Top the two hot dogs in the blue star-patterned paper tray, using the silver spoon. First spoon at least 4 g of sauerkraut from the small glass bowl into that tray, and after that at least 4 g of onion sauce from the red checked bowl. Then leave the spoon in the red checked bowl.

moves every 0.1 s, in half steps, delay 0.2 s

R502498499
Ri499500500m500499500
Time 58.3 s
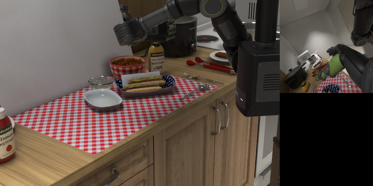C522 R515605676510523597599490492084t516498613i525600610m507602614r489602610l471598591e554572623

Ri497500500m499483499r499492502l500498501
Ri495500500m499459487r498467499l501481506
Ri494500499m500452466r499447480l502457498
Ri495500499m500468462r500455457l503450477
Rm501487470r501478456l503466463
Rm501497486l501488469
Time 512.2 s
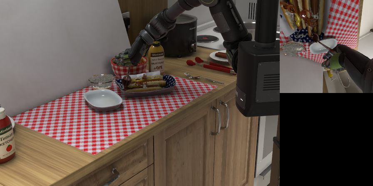C522 R475641691406523526502578438003t516541614i526563613m507556614r488546564l474544558e558567642

Ri500495499
Ri500499500
Rt501505499i500499500m500497499r500500498l501500499
Rl501500498
Rr500500497
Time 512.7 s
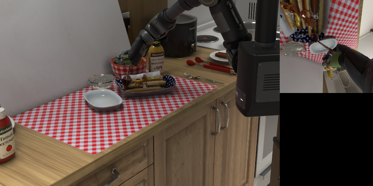C522 R475641691406523526502578438000t516544613i526558612m507555615r488546564l474544558e558567642

Rt500504499l500500498
Rr500500498l500500498
Rr500501498
Rt500504499i499499500
Rt500505499
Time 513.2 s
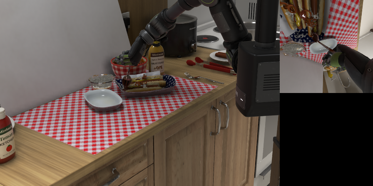C522 R475641691406523526502578438000t517545613i526558612m507555615r488546560l474544555e558567642

hold
Rt500504499
Rt500503499m499499499r500500501l500500501
Rt500505499i500498500m499497499
hold
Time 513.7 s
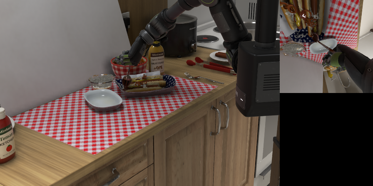C522 R475641691406523526502578438000t516545613i525557611m507555615r488547559l474544554e558567642

Rr500500499l500500499
Rr500500499l500500499
hold
hold
hold
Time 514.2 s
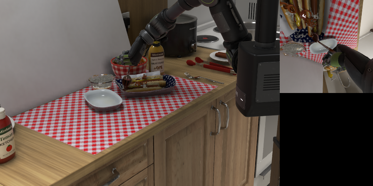C522 R475641691406523526502578438000t516546613i525557611m507555615r488547559l474544554e558567642

hold
hold
hold
hold
hold
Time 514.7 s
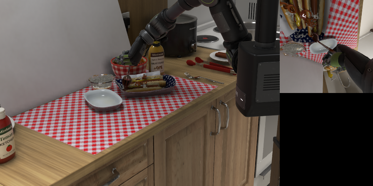C522 R475641691406523526502578438000t516546613i525557611m507555615r488547559l474544554e558567642

hold
hold
hold
hold
hold
